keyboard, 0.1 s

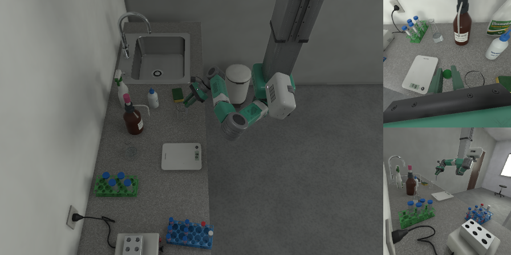R -30 1202 989, -70 64 -31, -40 1 92, 20. Base. Camera 2329, 0 82 57, 100 0 0

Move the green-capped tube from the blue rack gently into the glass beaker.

> f1 w2 x6
